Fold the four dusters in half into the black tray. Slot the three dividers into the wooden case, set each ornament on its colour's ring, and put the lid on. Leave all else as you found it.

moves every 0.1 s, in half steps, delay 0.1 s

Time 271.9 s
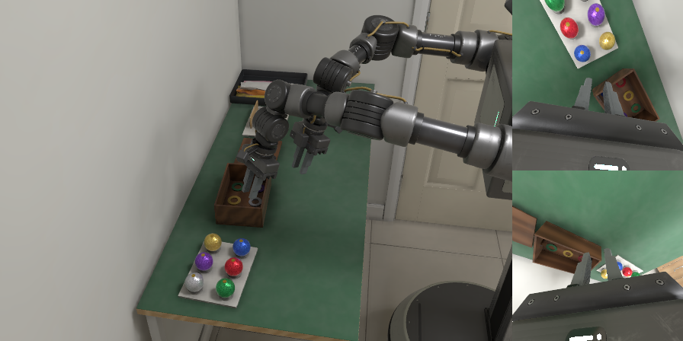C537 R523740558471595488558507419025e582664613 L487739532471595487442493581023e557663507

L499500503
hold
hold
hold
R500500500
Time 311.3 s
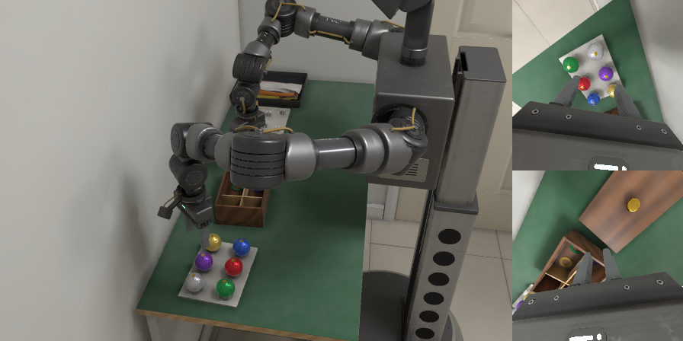C537 R486754607499600500574501567021e515661655 L455740492500600500442500582063e496650451

R500500605499530498500
R500500605499528498500
R500500605500528500500e540496565
R500500605502530499500
R499498603502530499500
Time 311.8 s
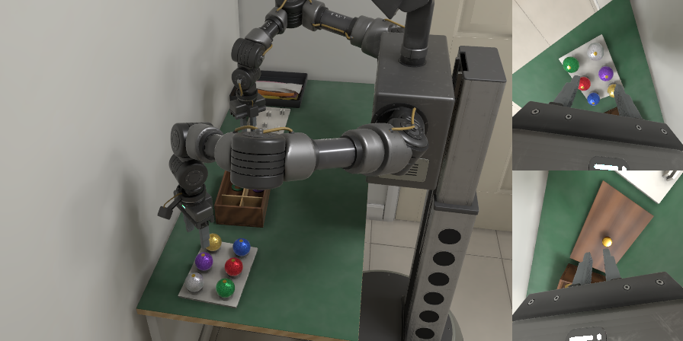C537 R486754632500600500588500547021e524662674 L455740492500600500442500582063e496650451

R500500602500532500500
R500500602500532500500
R501500604500536500500
R500500602500536500500
R501500595501538502500
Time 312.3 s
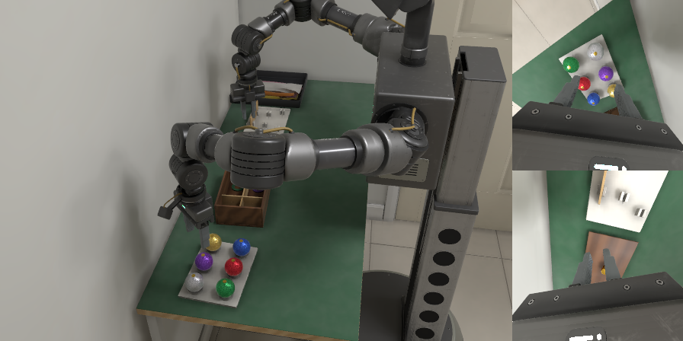C537 R486754658500600500598500520021e535663687 L455740492500600500442500582063e496650451

R502500583501540502500
R502500567500540500500e522500520
R502502554500538500500
R506514554502528499500
R510534556502516499500
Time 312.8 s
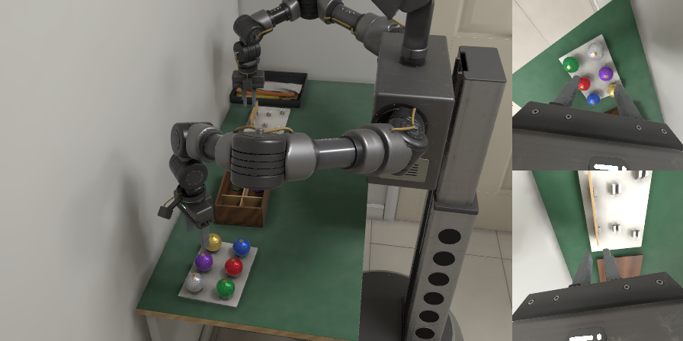C537 R486754677500600500599500487021e541664694 L455740492500600500442500582063e496650451

R510564544500508500500
R505582527
R503578510
R499558503
R499530498
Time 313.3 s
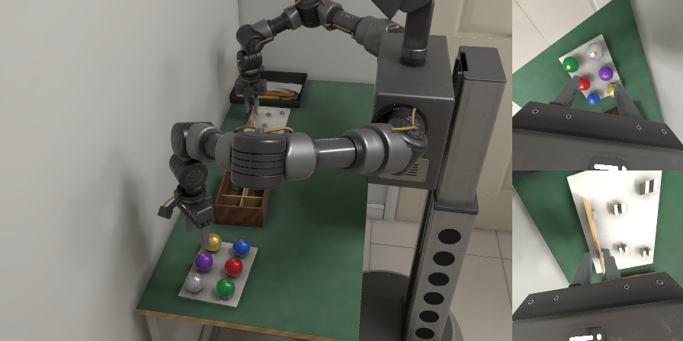C537 R488769687500600500598500479021e542673696 L455740493500600500442500582063e496650451

hold
hold
hold
hold
R503500501500500500493
R506500499500500500479
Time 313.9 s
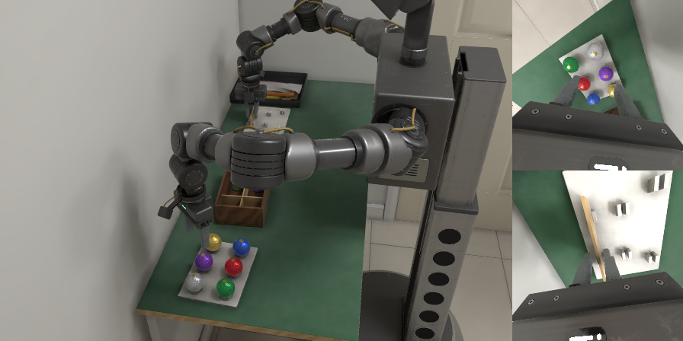C537 R488772686500600500598500479021e542676696 L455740492500600500442500582063e496650451

hold
hold
hold
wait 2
R500476500
R501452497500498500500
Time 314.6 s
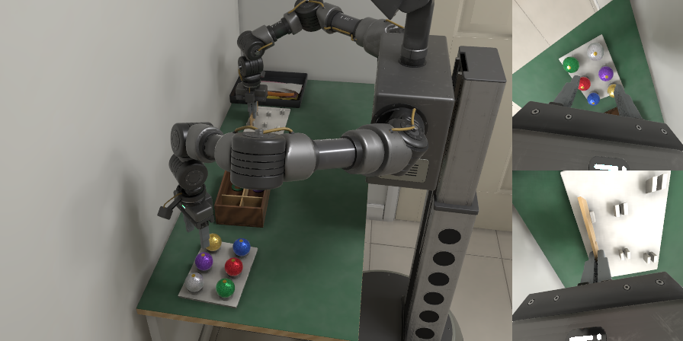C537 R489773686500600500598500479003e543676697 L455740492500600500442500582063e496650451

R500426491500494500500e504450500
R500418479500490500500
R499422464500484500500
R499442453502480499500
R499468451501472497500
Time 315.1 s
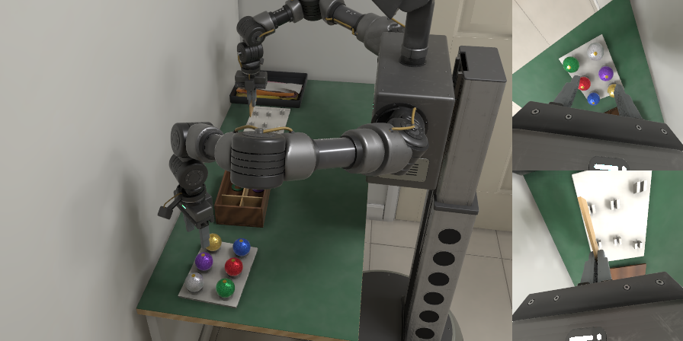C537 R488756682499600500599501485003e544665697 L455740492500600500442500582063e496650451

R499486453499464498500
R500496450500462500500
R502498440498460501500
R503498426500460500500
R505498416500462500500e472486470
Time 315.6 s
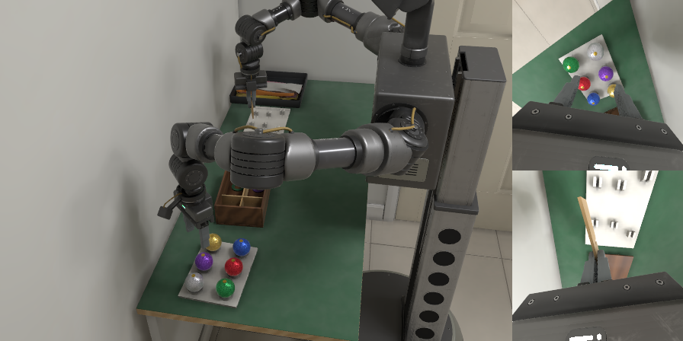C537 R488752670500600500599500514003e541662693 L455740492500600500442500582063e496650451

R503498408500462500500
R502498403499462498500
R504498402499464498500
R504500402500466500500
R505500404498466501500
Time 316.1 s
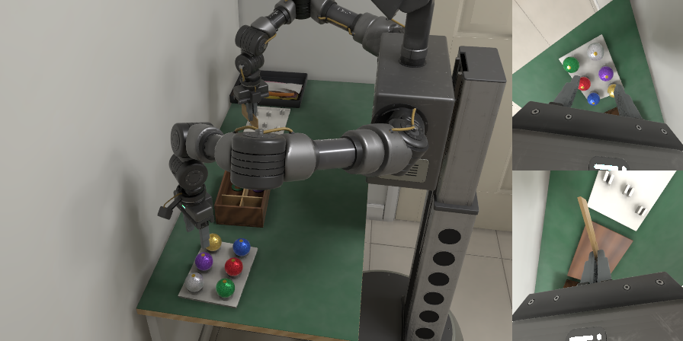C537 R489752647500600500589500545003e532660683 L455740492500600500442500582063e496650451

R504498402498466501500
R504498402499466498500
R504498402500466500500e459490429
R504498402500466500500
R502498403500466500500
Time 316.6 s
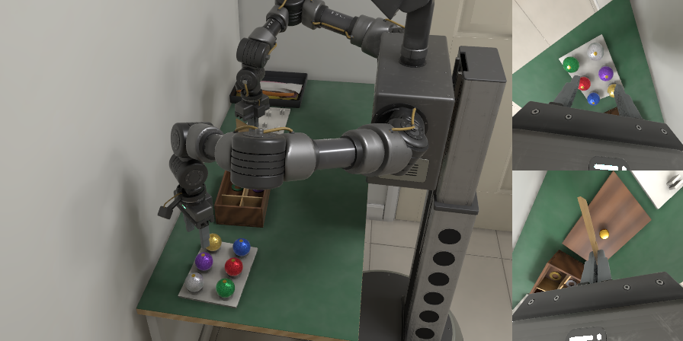C537 R490752623500600500572500569003e522659669 L455740492500600500442500582063e496650451

R503500405499464498500
R503500408500462500500
R502500415498460501500
R500498425498460501500
R502498440500460500500
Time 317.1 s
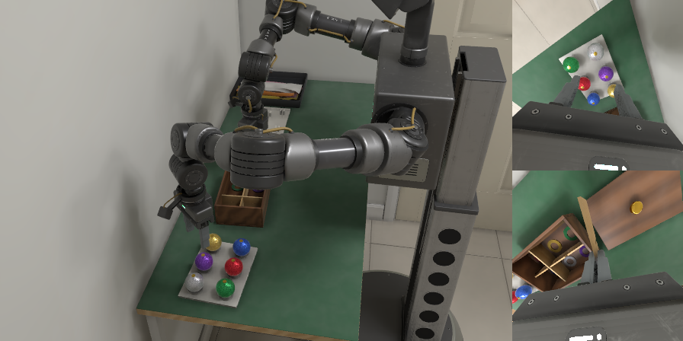C537 R491751600500600500547500588003e514658650 L455740492500600500442500582063e496650451

R499500448500462500500
R496504446500470500500e490496444
R494506438498478501500e491498437
R492512443498484501500
R495516457500488500500
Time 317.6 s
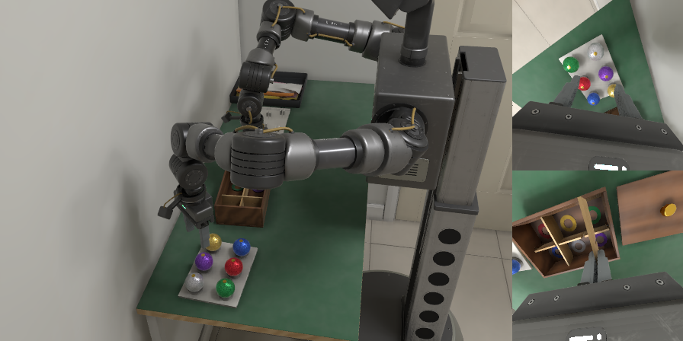C537 R490752585500600500520500598003e511657636 L455740492500600500442500582063e496650451

R498514479
R499506494
hold
hold
hold
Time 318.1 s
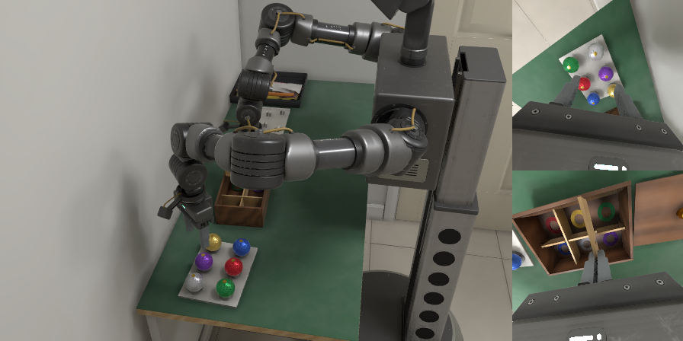C537 R489754579500600500515500599003e510659630 L455740492500600500442500582063e496650451

R500502500
R499506503
R497510504
R499512503
R500512500498500501500
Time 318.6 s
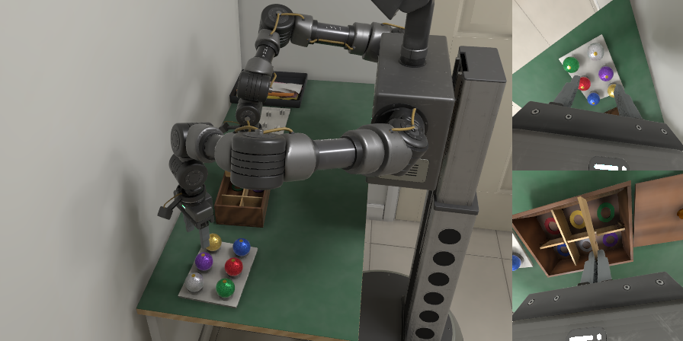C537 R489756580500600500515500599003e510660631 L455740492500600500442500582063e496650451

R500512500
R500512500
R500512500
R500512500
R500512500
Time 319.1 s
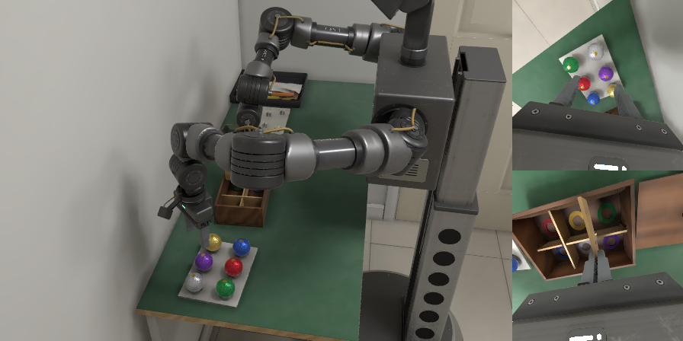C537 R489759580500600499515501599003e510662631 L455740492500600500442500582063e496650451

R500512500
R500512500
R501512502
R501512502
R500512500
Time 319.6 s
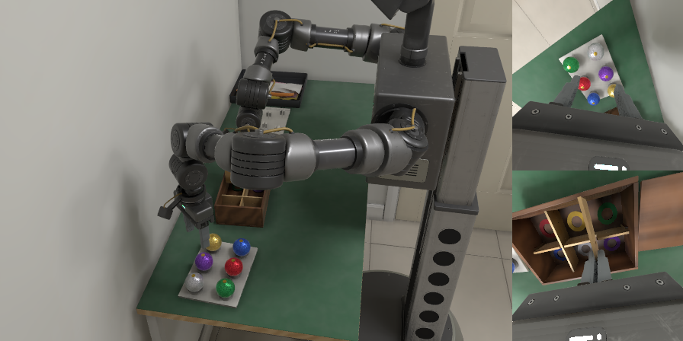C537 R489762580500600499515501599003e509665631 L455740492500600500442500582063e496650451

R500512500
R502512499
R502512499
R500512500
R500512500
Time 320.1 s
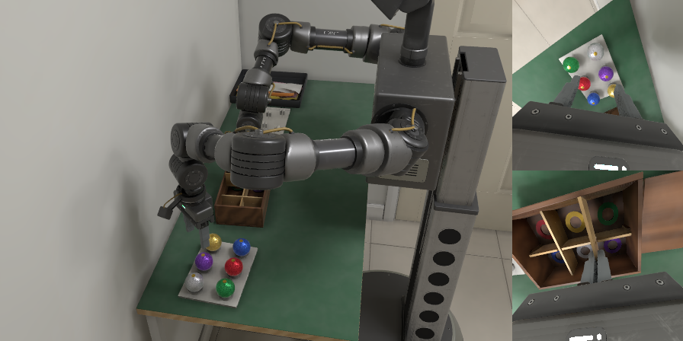C537 R489765579500600499515501599003e509667630 L455740492500600500442500582063e496650451

R501512502
R501512502
R500512500
R500512500
R500512500
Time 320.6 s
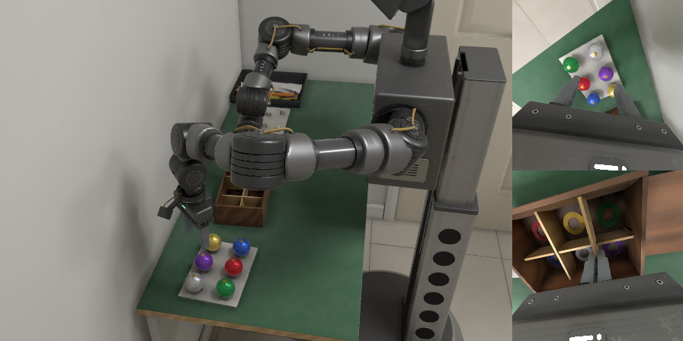C537 R489768580500600499515501599003e509669630 L455740492500600500442500582063e496650451

R500512500
R500512500
R500512500
R500512500
R500512500
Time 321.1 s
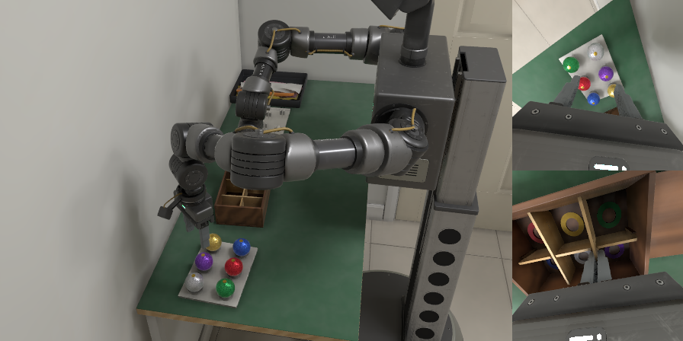C537 R489771580500600499515501599003e509672630 L455740492500600500442500582063e496650451

R500512500
R500512500
R502508499
R500500500
hold
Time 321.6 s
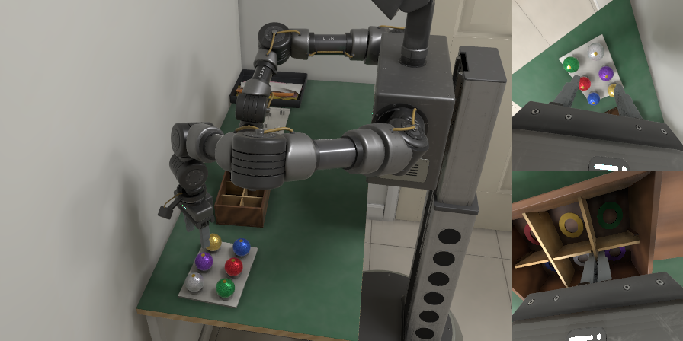C537 R489773580500600499515501599003e509673629 L455740492500600500442500582063e496650451

hold
hold
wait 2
R501500502500500500515
hold
hold
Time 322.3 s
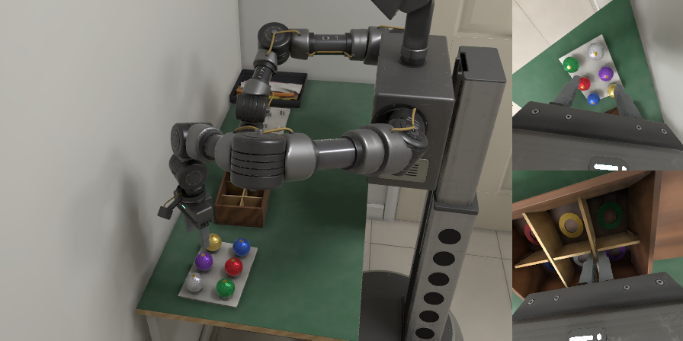C537 R489773580500600499515501599014e509673629 L455740492500600500442500582063e496650451

R502500499
hold
hold
hold
R500496500
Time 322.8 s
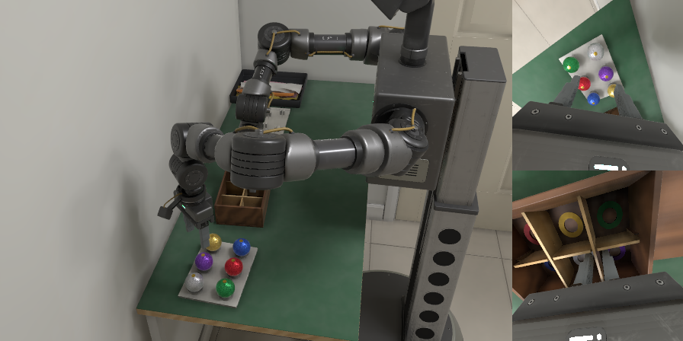C537 R489773580500600499515501599018e509673629 L455740492500600500442500582063e496650451

R500476500
R498452501500500500504
R498428508
R501416520500500500509
R505418538500502500500
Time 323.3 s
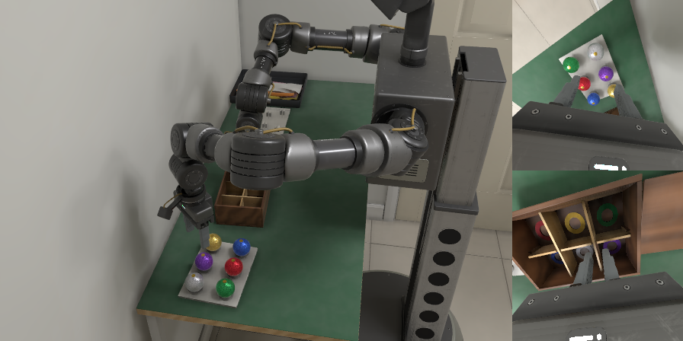C537 R489763580500600499515501599026e509668631 L455740492500600500442500582063e496650451

R509432559502502499504
R510452578502504499500
R513470588500504500503
R515482594e529478587
R515488596500502500503e532480585
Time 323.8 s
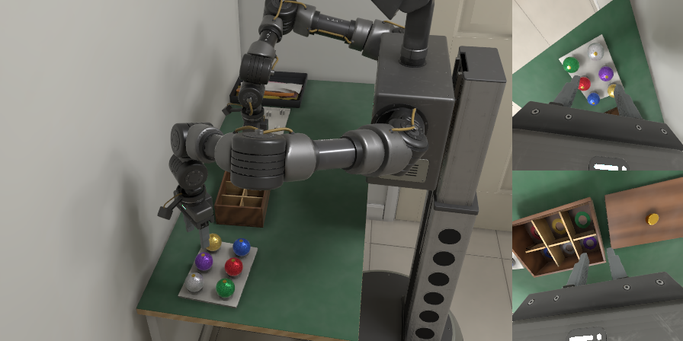C537 R491750597499600500517500599034e514656646 L455740492500600500442500582063e496650451

R517490595
R518492597502502499500
R518492597
R516492598502502499505
R515494596
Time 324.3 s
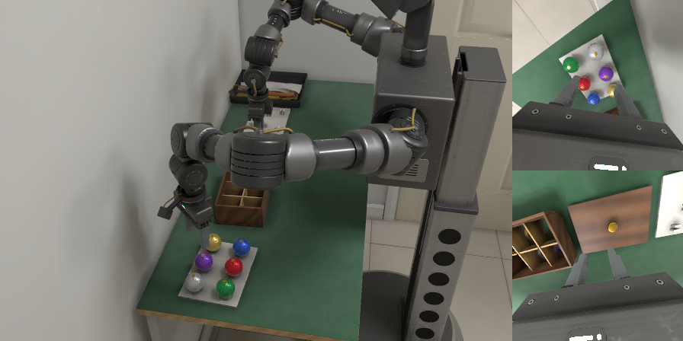C537 R495747621500600500518500598042e523653667 L455740492500600500442500582063e496650451

R515494596500502500500
R515494596500502500500e554492566
R516496593500504500503
R513496575
R511498553
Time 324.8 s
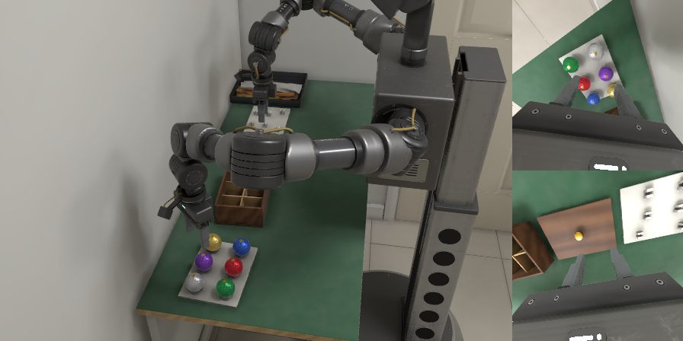C537 R499746644500600500521500598045e535652685 L455740492500600500442500582063e496650451

R504498529
hold
hold
hold
hold
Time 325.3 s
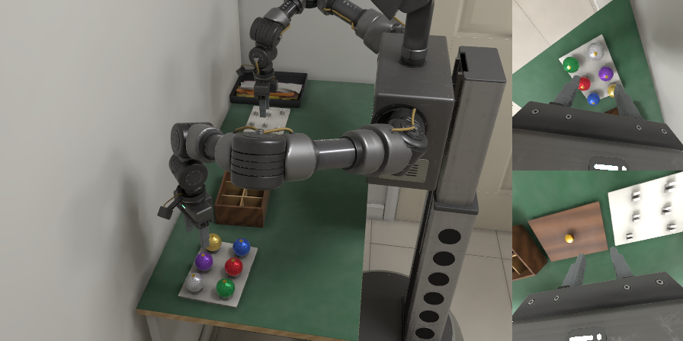C537 R500746650500600500521500598045e540652689 L455740492500600500442500582063e496650451

L504508516
L506516533
L509526550500502500500
L511532562
L511534567
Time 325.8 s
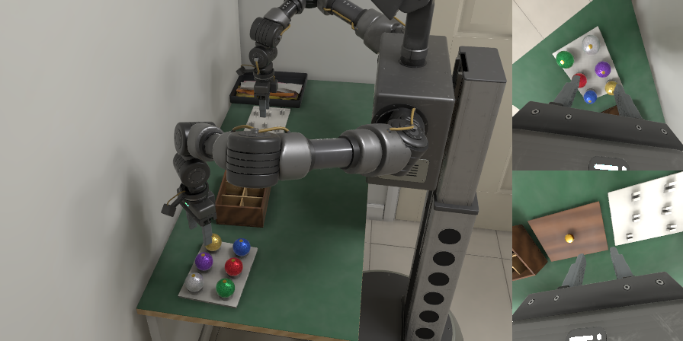C537 R500746650500600500521500598045e540652689 L456744499500600500443500582063e493651454

L511536567500502500503
L511538567
L511542562500502500500e476518552
L511550553500502500500
L509558543
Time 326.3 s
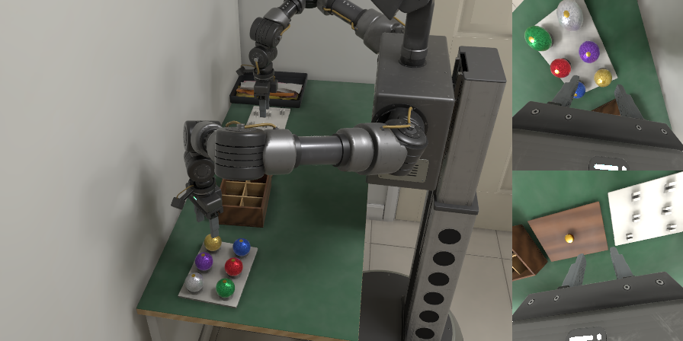C537 R500746650500600500521500598045e540652689 L459753515500600500444500583066e487656466

L506566528
L504570516
L501560506
L501542502
L501522502
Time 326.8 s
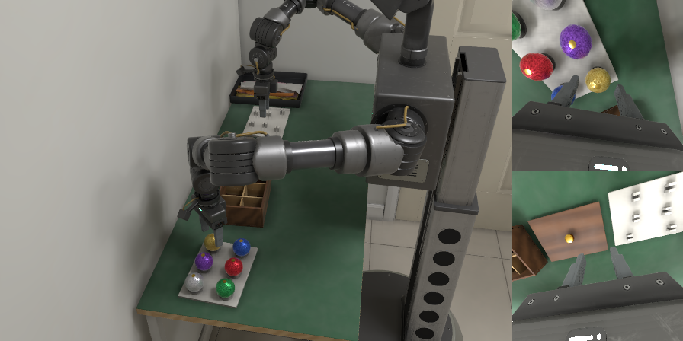C537 R500746650500600500521500598045e540652689 L460769521500600500444500583066e483666473

hold
L500500500
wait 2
L500500500500500500497
L500500500500500500496
hold
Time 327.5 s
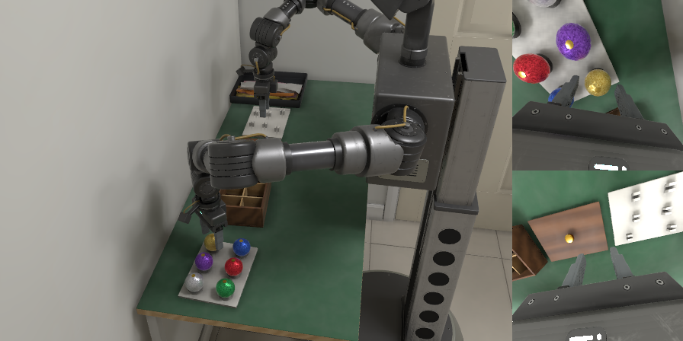C537 R500746650500600500521500598045e540652689 L460771521500600500444500583066e482668474

L500500500500500500497
hold
L500498500500500500497
hold
L500500500500500500497
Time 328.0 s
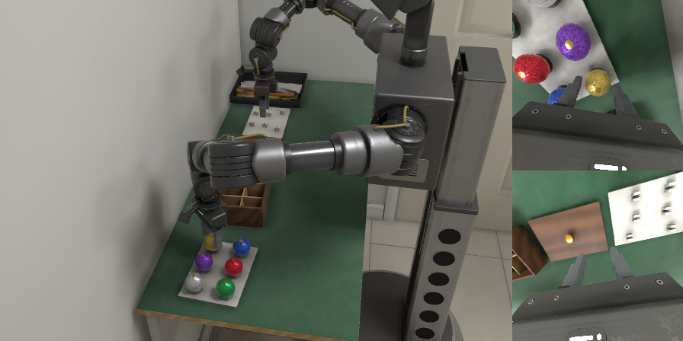C537 R500746650500600500521500598045e540652689 L460771521500600500444500583056e482669474

hold
L502500499500500500497
hold
L500498500500500500497
hold
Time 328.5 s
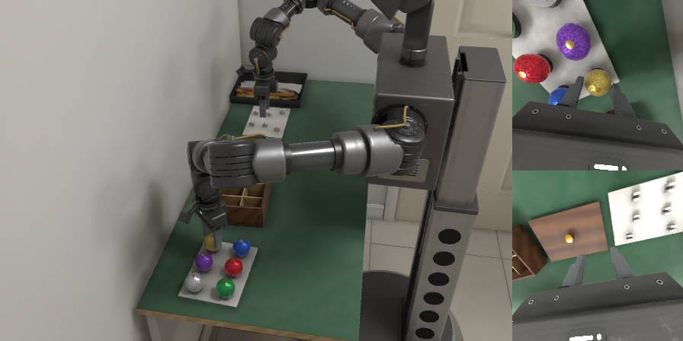C537 R500746650500600500521500598045e540652689 L460770521500600500444500583050e482668474

L500500500500500500497
hold
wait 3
L500498500
L500496500
L500494500
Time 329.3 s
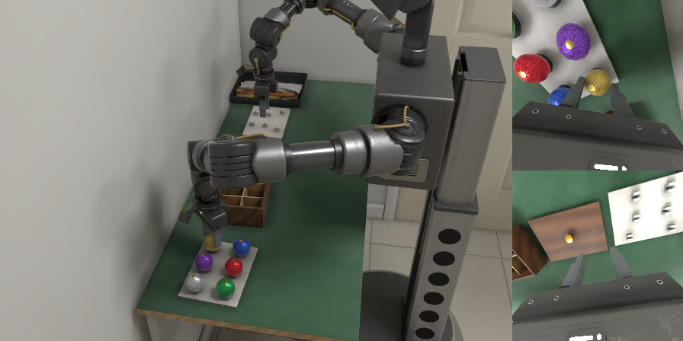C537 R500746650500600500521500598045e540652689 L460770521500600500444500583046e482668474

L500494500
hold
hold
L500498500
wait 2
L503484501
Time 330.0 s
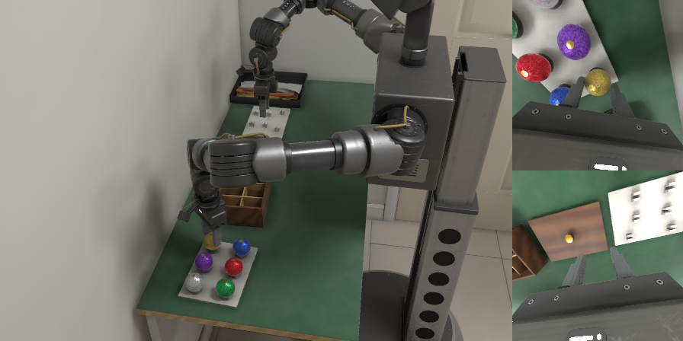C537 R500746650500600500521500598045e540652689 L460769521500600500444500583046e483668474

L501466502
L502448508
L505442513e506456506
L508442527
L512446539
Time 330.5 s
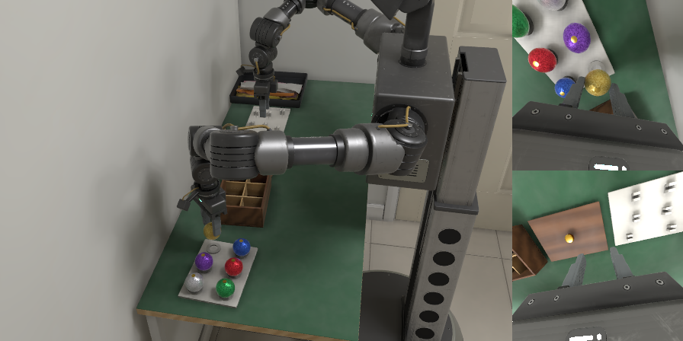C537 R500746650500600500521500598045e540652689 L461759523500600500444500583046e483662473

L515458549
L516466555
L519480560
L519488565
L519496565
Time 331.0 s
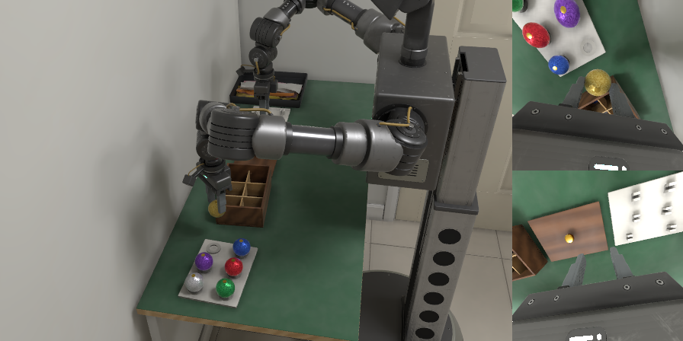C537 R500746650500600500521500598045e540652689 L465750536500600500444500583046e483655482

L517498566
L519500565
L518500567e498498564
L520500567
L517498566
